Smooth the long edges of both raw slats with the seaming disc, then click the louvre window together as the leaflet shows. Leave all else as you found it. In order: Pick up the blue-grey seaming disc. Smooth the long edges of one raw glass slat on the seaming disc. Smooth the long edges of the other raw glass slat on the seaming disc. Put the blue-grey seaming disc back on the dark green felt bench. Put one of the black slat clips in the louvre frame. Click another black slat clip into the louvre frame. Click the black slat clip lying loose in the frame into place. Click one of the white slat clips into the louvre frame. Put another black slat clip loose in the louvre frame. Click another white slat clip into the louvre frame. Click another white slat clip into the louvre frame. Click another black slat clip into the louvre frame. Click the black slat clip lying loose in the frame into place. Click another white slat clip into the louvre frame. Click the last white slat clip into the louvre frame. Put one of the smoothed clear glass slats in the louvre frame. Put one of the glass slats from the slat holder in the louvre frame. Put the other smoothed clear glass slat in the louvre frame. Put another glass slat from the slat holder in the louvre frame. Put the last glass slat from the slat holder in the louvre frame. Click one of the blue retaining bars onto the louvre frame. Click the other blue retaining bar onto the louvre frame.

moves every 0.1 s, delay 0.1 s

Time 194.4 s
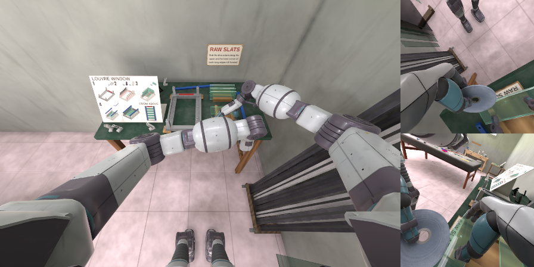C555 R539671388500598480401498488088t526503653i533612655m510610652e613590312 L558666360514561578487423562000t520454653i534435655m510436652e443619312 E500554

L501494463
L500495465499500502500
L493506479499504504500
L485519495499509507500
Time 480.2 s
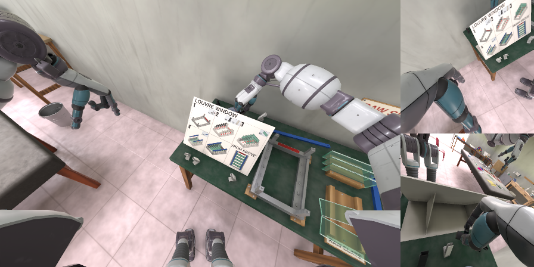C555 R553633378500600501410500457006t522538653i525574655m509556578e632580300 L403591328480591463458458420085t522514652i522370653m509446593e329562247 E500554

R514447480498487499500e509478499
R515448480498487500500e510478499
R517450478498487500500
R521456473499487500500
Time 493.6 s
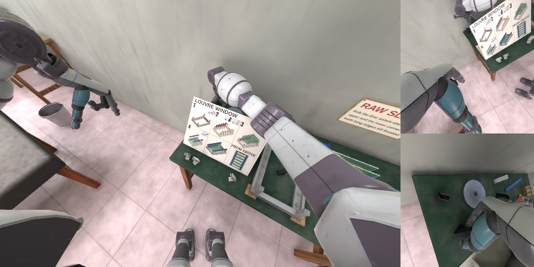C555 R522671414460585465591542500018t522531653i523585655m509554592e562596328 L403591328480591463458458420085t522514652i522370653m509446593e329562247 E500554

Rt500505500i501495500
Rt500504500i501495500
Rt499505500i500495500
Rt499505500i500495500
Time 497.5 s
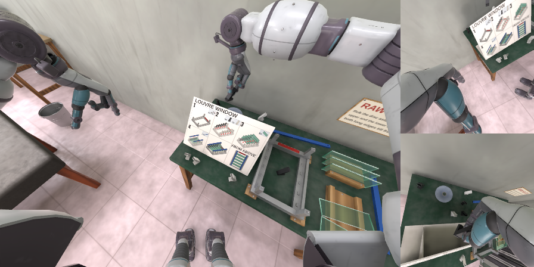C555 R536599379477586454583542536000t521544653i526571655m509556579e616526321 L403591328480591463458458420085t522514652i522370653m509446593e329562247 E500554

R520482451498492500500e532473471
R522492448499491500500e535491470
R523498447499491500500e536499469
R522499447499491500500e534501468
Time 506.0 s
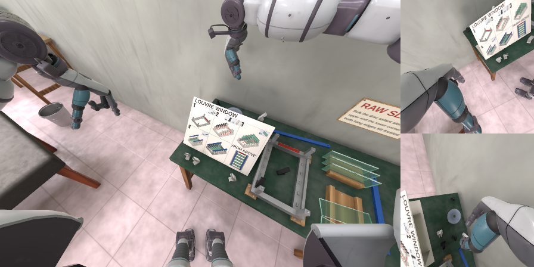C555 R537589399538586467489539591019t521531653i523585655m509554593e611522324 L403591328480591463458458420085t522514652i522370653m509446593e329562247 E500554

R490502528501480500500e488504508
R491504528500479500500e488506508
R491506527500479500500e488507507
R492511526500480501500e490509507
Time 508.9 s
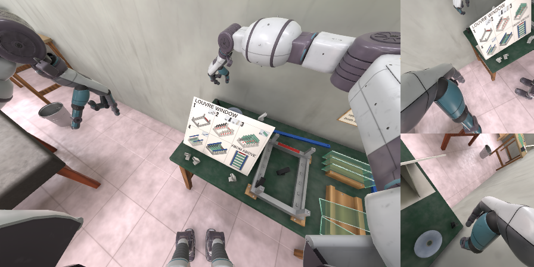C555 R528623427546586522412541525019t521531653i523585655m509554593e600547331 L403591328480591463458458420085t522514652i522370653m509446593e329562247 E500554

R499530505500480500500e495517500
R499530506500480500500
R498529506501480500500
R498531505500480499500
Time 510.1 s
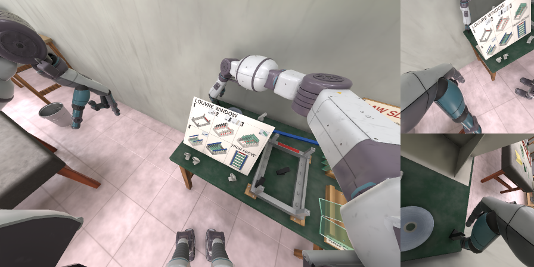C555 R526661437515586549423541452019t521531653i523585655m509554593e584572333 L403591328480591463458458420085t522514652i522370653m509446593e329562247 E500554

hold
hold
hold
hold
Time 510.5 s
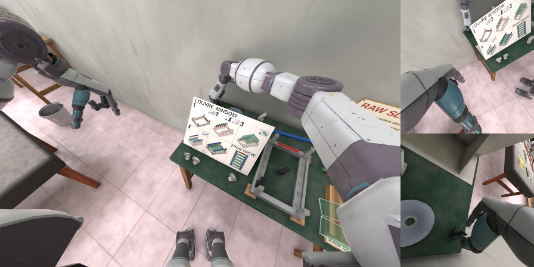C555 R526662438514585550423542451019t521531653i523585655m509554593e584572333 L403592329480591463458458420085t522514652i522370653m509446593e329562247 E500554

R500499501
R499499501
hold
hold
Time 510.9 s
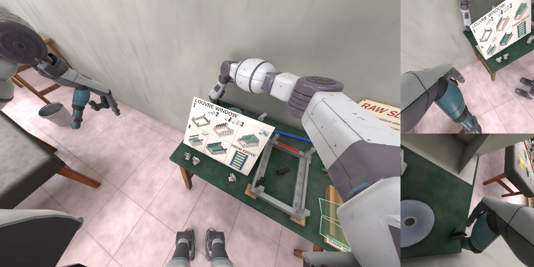C555 R525661438515585550423542451019t521531653i523585655m509554593e584571333 L403592329480591463458458420085t522514652i522370653m509446593e329562247 E500554

hold
hold
R503511504499499499500
R505521508499498499500
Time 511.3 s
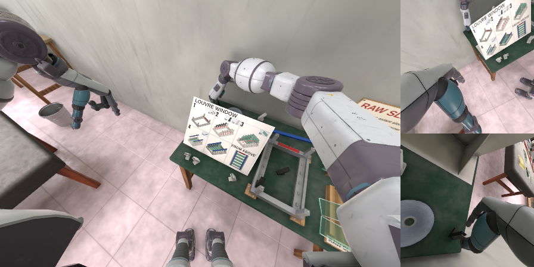C555 R526662439515585550424542451019t521531653i523585655m509554593e583572333 L403591329480591463458458420085t522514652i522370653m509446593e329562247 E500554

R505527510
R504523511
R502513508
R501505503
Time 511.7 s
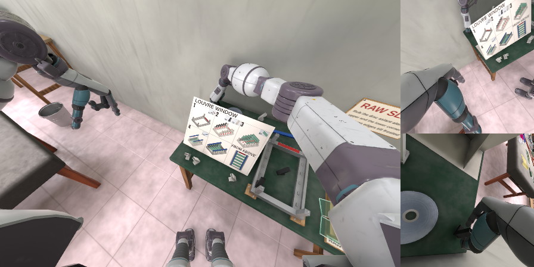C555 R527671442514586550424542449019t521531653i523585655m509554593e575577334 L403591329480591463458458420085t522514652i522370653m509446593e329562247 E500554

hold
hold
hold
hold
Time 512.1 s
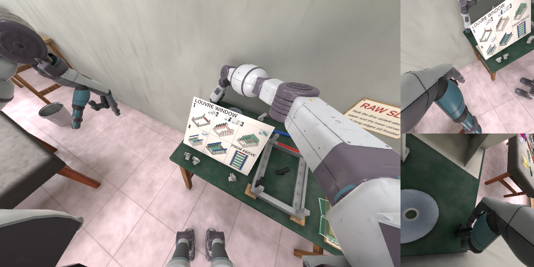C555 R527671443514585550425542450019t521531653i523585655m509554593e573577334 L403591329480591463458458420085t522514652i522370653m509446593e329562247 E500554

R499501500
R500501499
hold
hold
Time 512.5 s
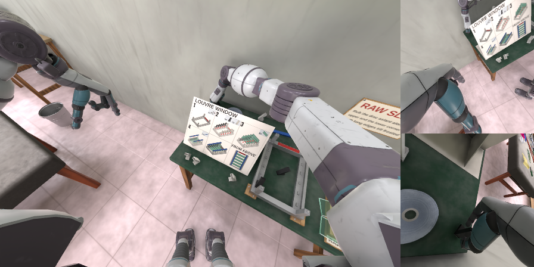C555 R528672443515585550425542450019t521531653i523585655m509554593e573578334 L403592329480591463458458420085t522514652i522370653m509446593e329562247 E500554

hold
hold
R499499501500501500500t500503500i500497500
R499498502500502500500t500504500i500496500
Rt500504500i500496500
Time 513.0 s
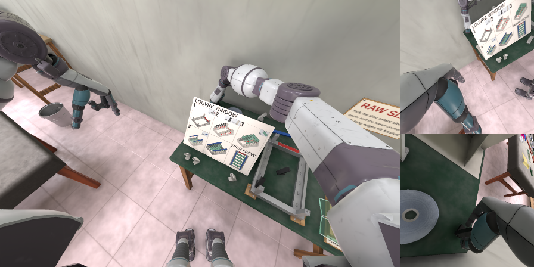C555 R527671443515585550424542450017t521532653i523584655m509554593e573578334 L403592329480591463458458420085t522514652i522370653m509446593e329562247 E500554

Rt500504500i500496500
Rt500503500i500496500
Rt500503500i501496500
Rt500503500i501496500
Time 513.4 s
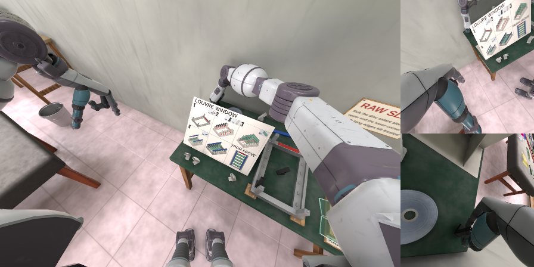C555 R527671443515585550424542451009t522537653i523578655m509554593e573577334 L403591329480591463458458420085t522514652i522370653m509446593e329562247 E500554

Rt500503500i501496500
Rt500504500i500496500
Ri500496500
Rt499504500i500496500
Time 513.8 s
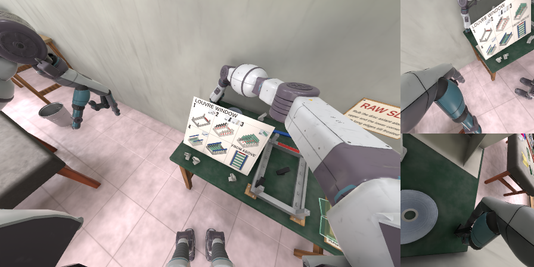C555 R527671443515585550424542451003t522541653i524574655m509554593e573577334 L403591329480591463458458420085t522514652i522370653m509446593e329562247 E500554

Rt499504500i500495500
Rt500503499i500496499m500500499
Rt502511496i502489495m500500496
Rt502519493i503482492
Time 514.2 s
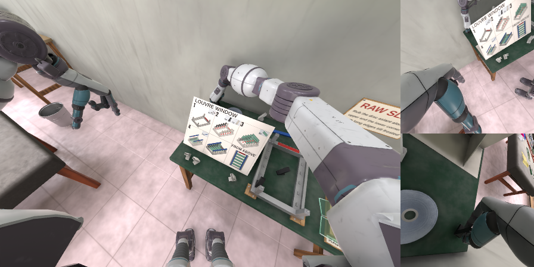C555 R527671443515585550424542451000t521542653i524571655m509554592e573577334 L403591329480591463458458420085t522514652i522370653m509446593e329562247 E500554

Rt502520493i503482492m500500496
Ri503482493m500500496
Rt503518494m500500496
Rm500500496
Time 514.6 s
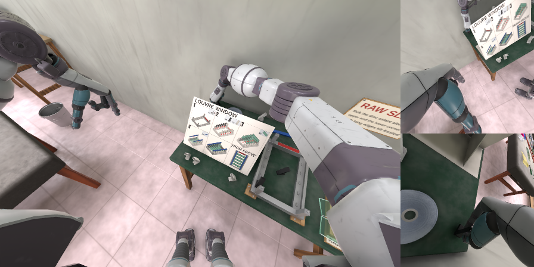C555 R527671443515585550424542451000t521543652i524571654m509555586e573577334 L403591329480591463458458420085t522514652i522370653m509446593e329562247 E500554

Rm500500496
hold
Rm500500496
hold
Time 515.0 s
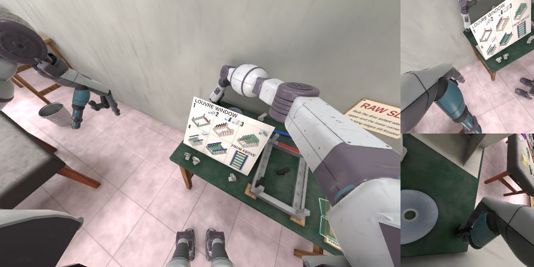C555 R527671443515585550424542451000t521543652i524571654m509555582e573577334 L403591329480591463458458420085t522514652i522370653m509446593e329562247 E500554

hold
R502483497501507500500t504519494m500501498
R504468494501514500500e535477498
R508460492500518500500e537472498
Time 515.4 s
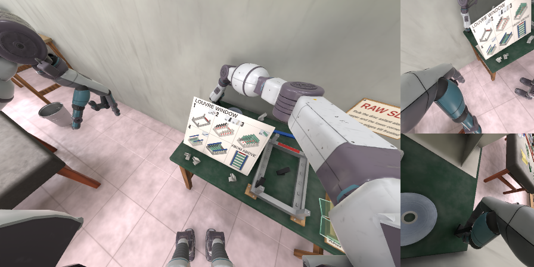C555 R528665442520585549420543459000t521544652i524571654m509556579e580573333 L403591328480591463457458420085t522514652i522370653m509446593e330562246 E500554

R508467490499519501500e530476497
R508473490499520501500
R508472492500520500500
R508471492500520500500
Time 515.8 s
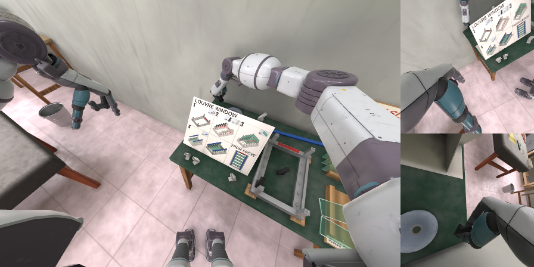C555 R532652438533585541411543482000t521544652i524571654m509556578e591564332 L403591328480591463458458420085t522514652i522370653m509446593e329562247 E500554

R509472491500520501500
R509471491500520501500
R510471492500520500500e515476497
R509472491499520500500e513476497
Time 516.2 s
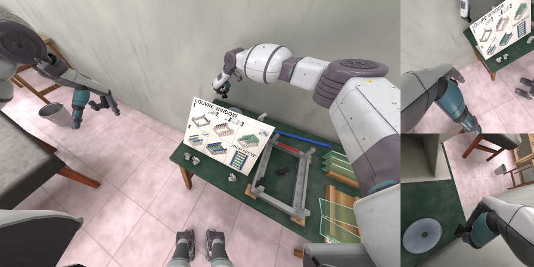C555 R536641434543585531410543508000t521544652i524571654m509556578e599555331 L403591328480591463458458420085t522514652i522370653m509446593e329562247 E500554

R509472492499520500500e512478497
R509472492499520500500e511481496
R509472492500520500500e510481496
R509471491500520500500e509480496
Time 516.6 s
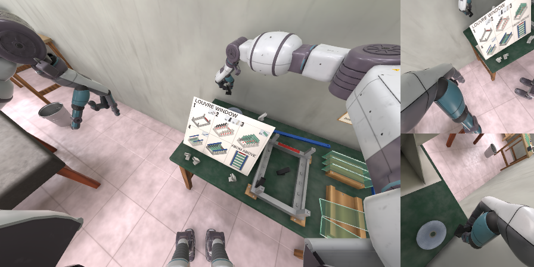C555 R540631430549585519415543530000t521544652i524571654m509556578e603549330 L403591328480591463458458420085t522514652i522370653m509446593e329562247 E500554

R510472491500520500500e508481496
R510473491499520500500e507482496
R510472492500520500500
R510472492500520500500
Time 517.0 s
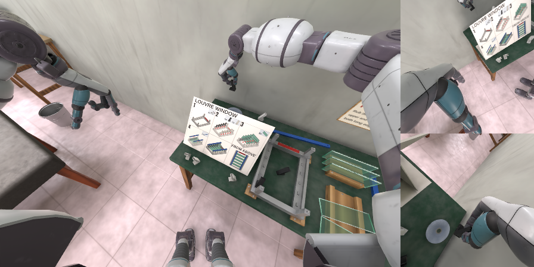C555 R545618426552585503428542556000t521544652i524571654m509556578e607539328 L403591328480591463458458420085t522514652i522370653m509446593e329562247 E500554

R510472491500520500500
R511473490499520500500
R511474488499520500500
R512477485500520500500e508483494
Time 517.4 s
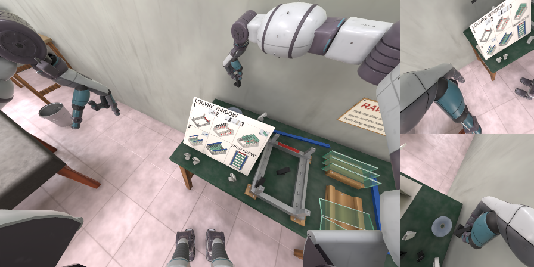C555 R549607421550585487447542573000t521544652i524571654m509556578e610534326 L403591328480591463458458420085t522514652i522370653m509446593e329562247 E500554

R512479482500520500500
R513484479500520500500
R513488476499520500500
R513492474499520499500
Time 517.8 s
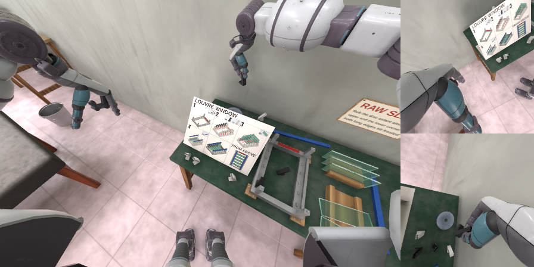C555 R553601413546586476466541585000t521544652i524571654m509556578e614529323 L403592329480591463458458420085t522514652i522370653m509446593e330562247 E500554

R512494474499520499500
R512498473499520500500e514494489
R512499472499520500500t505519494
R513500471500520500500
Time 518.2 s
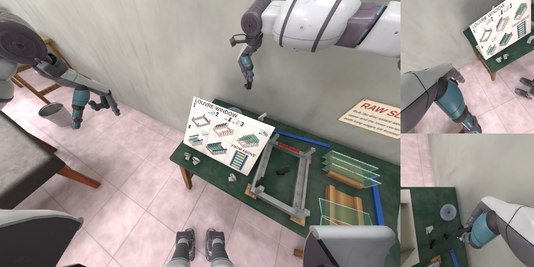C555 R559599400536586462495542591000t522544652i524571654m509556578e622527317 L403591328480591463458458420085t522514652i522370653m509446593e329562247 E500554

R512500471500520500500
R513500472499521500500
R512500472499520500500
R512500472499520500500e514497487
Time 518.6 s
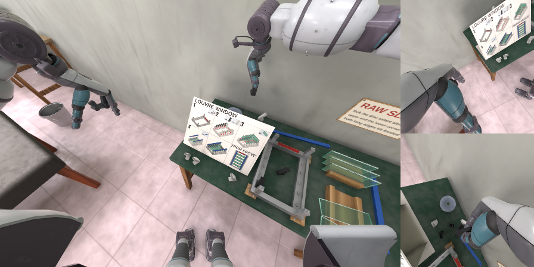C555 R563599390525586455518542589000t522544653i524571654m509556578e627527313 L403591329480591463458458420085t522514652i522370653m509446593e329562247 E500554

R512500470499519500500
R514499464499517500500
R517501456499514500500
R520501449499508500500e529501467
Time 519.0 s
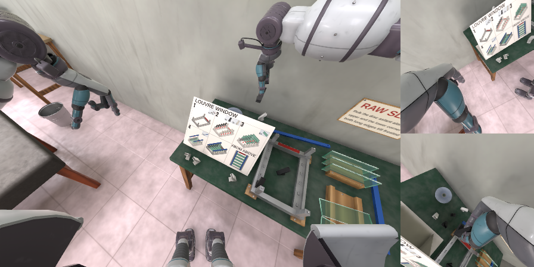C555 R568599376512586450540542582000t522544653i524571654m509556578e635527306 L403591328480591463457458420085t522514652i522370653m509446593e330562247 E500554

R521500445
R520499444
R520500444
R520501444e527505456
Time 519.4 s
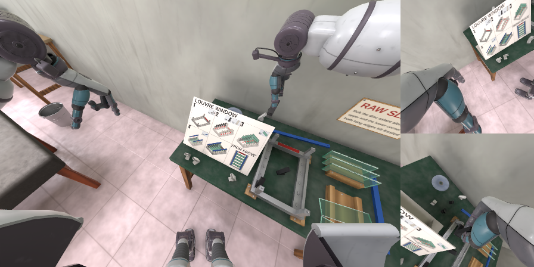C555 R577599351510586450544541580000t522544653i524571654m509556578e651529286 L403591328480591463457458420085t522514652i522370653m509446593e329562247 E500554

R520501444e525505454
R520500444e523507452
R520501444e522510449
R518507445499500500500e520512449
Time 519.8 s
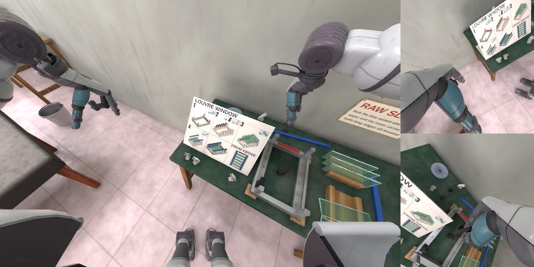C555 R586599329510586450544541580000t522544653i524571654m509556578e662532266 L403591329480591463458458420085t522514652i522370653m509446593e329562247 E500554

R514517448e516514454
R506532460e510514469
R497546474
R490554487
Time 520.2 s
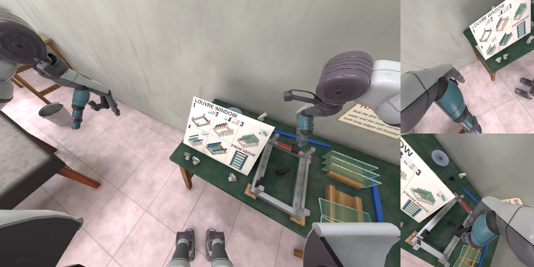C555 R589611312510586450544542580000t522544653i524571654m509556578e666538253 L403591329480591463458458420085t522514652i522370653m509446593e329562247 E500554

R486558495
R485558498
R485557498e491511528
R485557497
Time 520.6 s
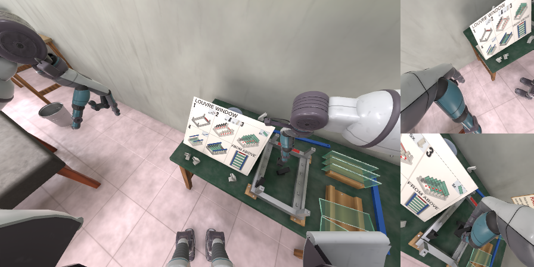C555 R583634309510585448544543579000t522544653i524571654m509556578e663543262 L403591328480591463458458420085t522514652i522370653m509446593e329562247 E500554

R486557498
R488558499
R491555500e488520524
R495536500
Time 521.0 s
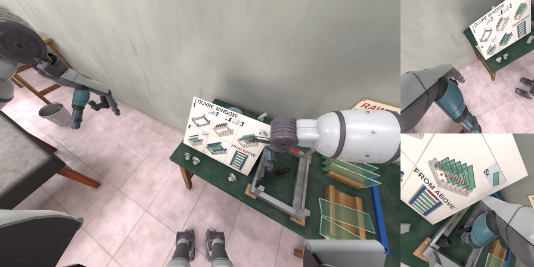C555 R579655308510585448544543579000t522544653i524571654m509556578e659549272 L403591328480591463458458420085t522514652i522370653m509446593e329562247 E500554

hold
hold
hold
R500505499501503498500
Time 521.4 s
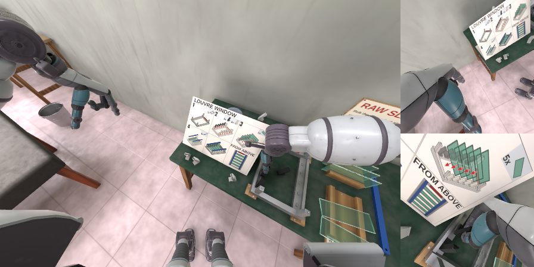C555 R578661308510585449544542579000t522544653i524571654m509556578e657552276 L403591328480591463458458420085t522514652i522370653m509446593e329562247 E500554

R500511500502505496500
R500513500
R500510501500501498500
R501509500
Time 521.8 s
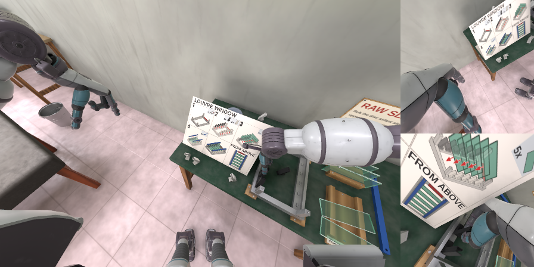C555 R578665308511586450549539578000t522544653i524571654m509556578e655554278 L403591328480591463458458420085t522514652i522370653m509446593e329562246 E500554

R500508499
hold
hold
hold
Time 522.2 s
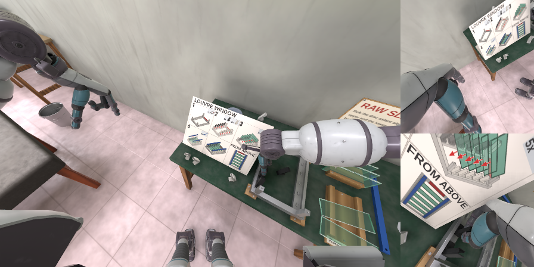C555 R578667308511586450549539578000t522544653i524571654m509556578e655555279 L403591328480591463458458420085t522514652i522370653m509446593e329562247 E500554

hold
R500504500
R500506500
R500508500
R501510499500500500500
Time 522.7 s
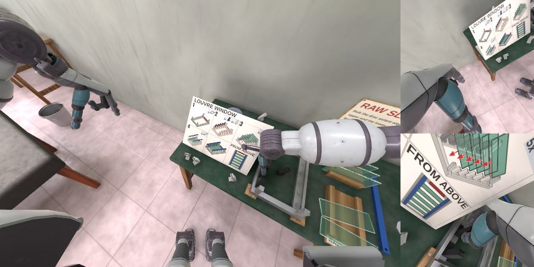C555 R578668309511586450549539578000t521543653i524570654m509556578e655556280 L403591328480591463458458420085t522514652i522370653m509446593e330562247 E500554

R501509499t502518493i503482493
hold
R500504499
R500500499
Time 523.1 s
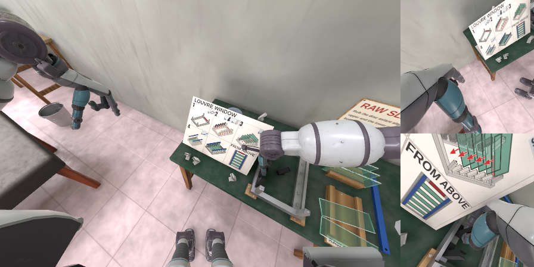C555 R578668308511586450549539578000t520542652i525569654m509556578e655556279 L403592328480591463458458420085t522514652i522370653m509446593e330562247 E500554

R500497499
R500495499e500495500
R500495499
hold
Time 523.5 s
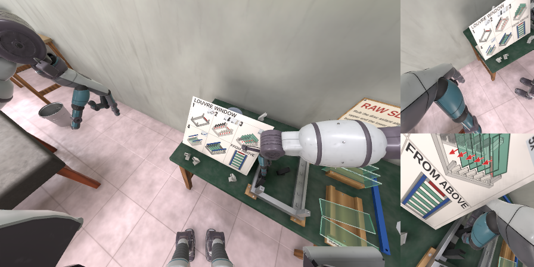C555 R578667308511586450549539578000t520542652i525570654m509556578e655555279 L403591329480591463458458420085t522514652i522370653m509446593e329562247 E500554

hold
hold
R500499500t502514496i503486495
R500500500t501505499i501495499
Rt500499500i500501500
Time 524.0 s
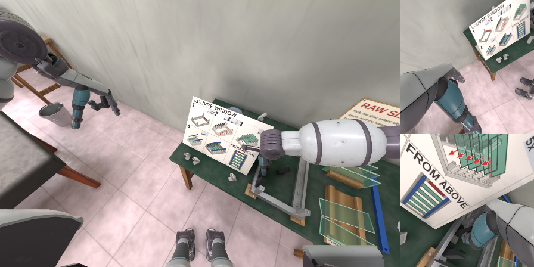C555 R578668308511586450549539578000t521542652i525571654m509556578e655555279 L403591329480591463458458420085t522514652i522370653m509446593e329562247 E500554

R499496502
R498482509i499500499
R498470517500501500500i500498499
R506471516501507502500t500499500i500499499
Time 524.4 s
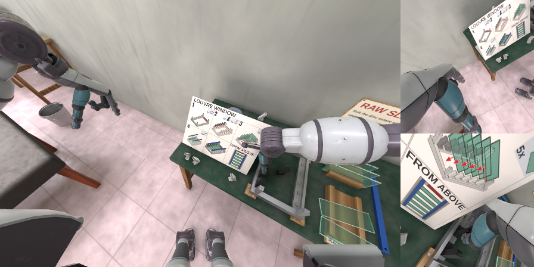C555 R578662312511586450550539578003t521541652i524573654m509556578e655553279 L403591329480591463458458420085t522514652i522370653m509446593e329562247 E500554

R516481508501514504500t500495500i500504500m500500501
R523491501502517504500t500490501i498511501m500500502
R524496498503518504500i498511501m500499509
R523500497503518504500i499508501m500499506e513494470
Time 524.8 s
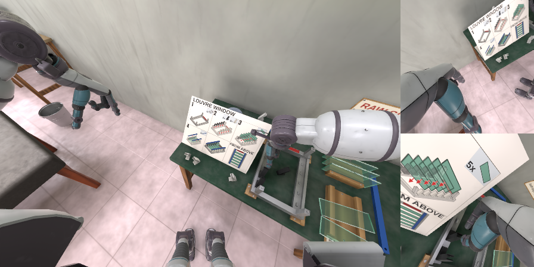C555 R584656314498587451561540569012t521535653i523579655m509556580e659551271 L403592329480591463458458420085t522514652i522370653m509446593e330562247 E500554

R522500497503518504500m499499509
R521500497504518504500t501499500m499500507
R522499496504518503500
R522500496504518503500
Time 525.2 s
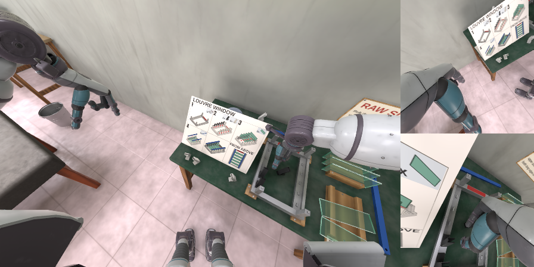C555 R593656312479589460576541551018t521532653i523585655m508554591e666548255 L403591328480591463458458420085t522514652i522370653m509446593e329562247 E500554

R522500495504517503500t500499500m500500501
R521500495505517503500
R521500495505518502500
R521500496505518502500m500500501
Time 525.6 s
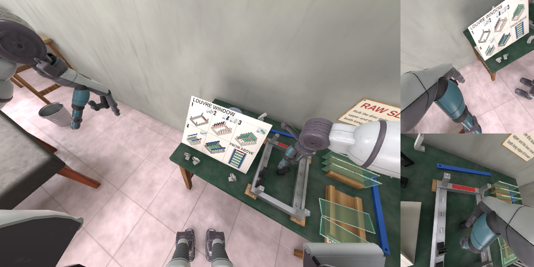C555 R601656311467590472585542533018t521531653i523585655m508554592e668547242 L403591328480591463458458420085t522514652i522370653m509446593e329562247 E500554

R521500496505518502500
R521501495505518502500
R520503494505518501500
R518509494505517500500
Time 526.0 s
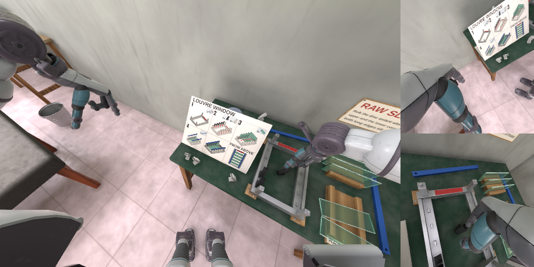C555 R609657310459590488590542513018t521531653i523585655m508554593e670545231 L403591328480591463458458420085t522514652i522370653m509446593e329562247 E500554

R514514495505516500500
R508512497504511500500
hold
hold
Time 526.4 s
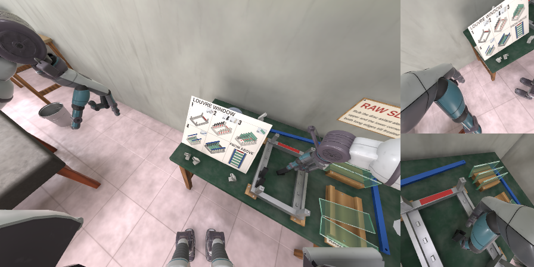C555 R613661309458591500591542501018t521531653i523585655m508554593e670545228 L403591328480591463458458420085t522514652i522370653m509446593e329562247 E500554

hold
hold
R496511502499499500500
R492522503
